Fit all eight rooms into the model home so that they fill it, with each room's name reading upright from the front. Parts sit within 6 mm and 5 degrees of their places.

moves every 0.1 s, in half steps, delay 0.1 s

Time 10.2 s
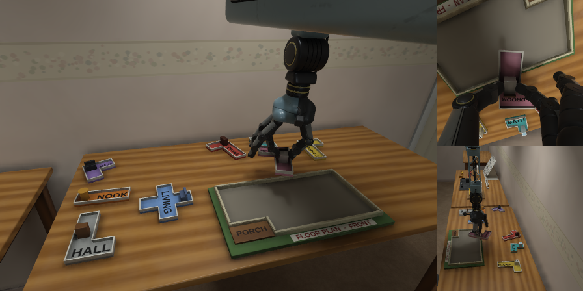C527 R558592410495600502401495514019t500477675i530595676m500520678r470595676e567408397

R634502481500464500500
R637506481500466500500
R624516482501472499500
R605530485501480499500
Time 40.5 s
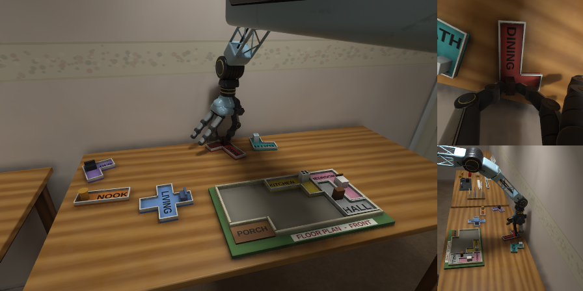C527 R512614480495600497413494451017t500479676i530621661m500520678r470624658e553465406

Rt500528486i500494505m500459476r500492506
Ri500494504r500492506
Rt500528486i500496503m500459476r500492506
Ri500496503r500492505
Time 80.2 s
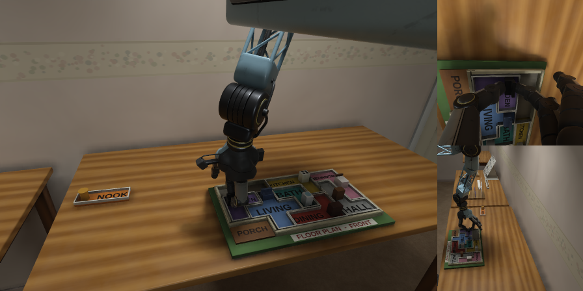C527 R515611383496599517477483596013t500479675i530595676m500516677r470594677e560441406

R500498500
hold
hold
R500502500t500512495m500483493
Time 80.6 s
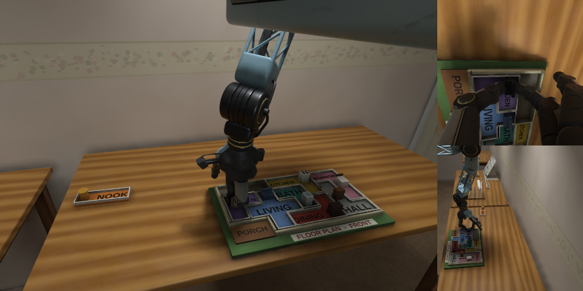C527 R515611383496599516477483596013t500479675i530595676m500516677r470594677e561441406

Rt500499500m500499500
Rm500501500
R500500500
Rt500500499
Rt500499500m500500499
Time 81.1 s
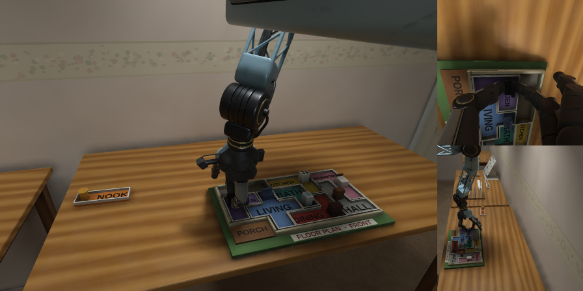C527 R515611383496599516477483596018t500477675i530595676m500519678r470594677e561441406

Rt500495500i500502499m500504500r500502499
R500496500t500490500i500515492m500511500r500515492
R500480500t500486500i500517491m500515500r500520489
R497458500t500487500i500516490m500514500r500522486
R477432502500494500500i500516489r500517488
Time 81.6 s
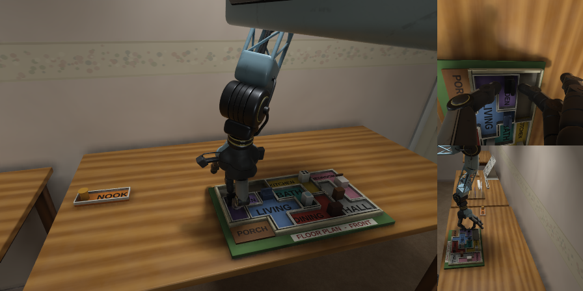C527 R515609383496599516477483596039t500467675i530609669m500529678r470609669e561440405

R452418503500488500500t500496501i500513490r500512491e446406476
R416432506499476499500i500510492e407414469
R392460509497466497500r500503497e381436465
R383484511496460498500i500505496r500501499
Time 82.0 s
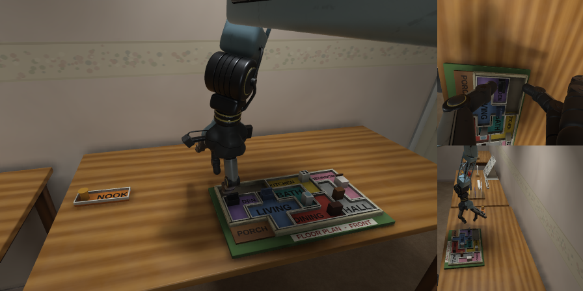C527 R504596384494599515466484593051t500461676i530621660m500536678r470624658e551424401

R388494510496458498500i500505496e380472460
R402498508497458500500r500504496e389478458
R413498509499460499500i500501499r500504497e392480452
R423498508499462499500e391480445
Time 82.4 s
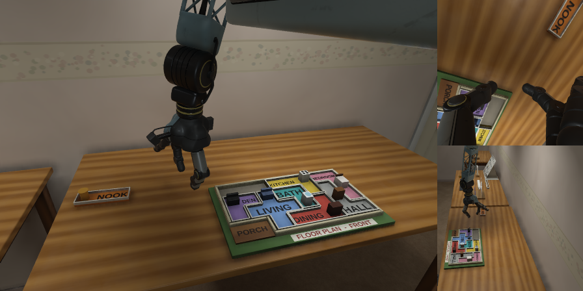C527 R483595385492599511441486580051t500461676i530624657m500536678r470622659e527417393

R436498504499470499500r500502498e406482447
R452498503499478499500e422488452
R464500503499482499500e433492456
R466500504500482500500i500502498e432490451
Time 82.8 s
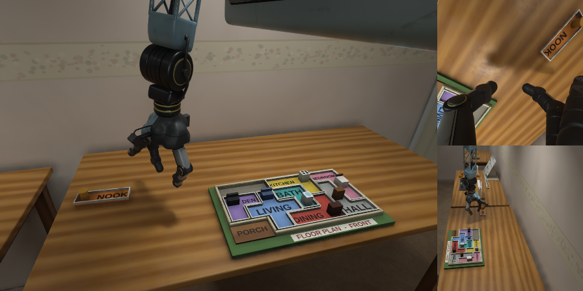C527 R471594386491599508426488567051t500461676i530623658m500536678r470625657e507414383

R464500503500482500500e421494440
R463500504500482500500e406496426
R459498505499480499500e401500415
R457498504500478497500e405508413
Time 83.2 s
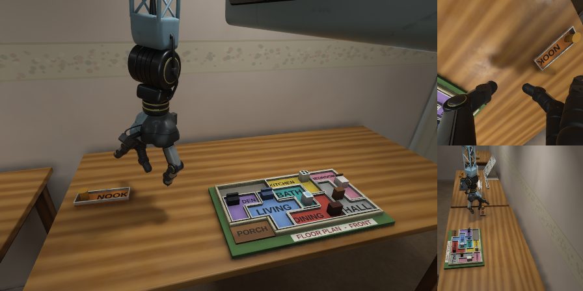C527 R464594387490599506419489557051t500461676i530623659m500536678r470625657e492413371

R452498503501478499500
R455500504501478499500
R453500505500476497500e451516450
R432500505500466497500e443524438
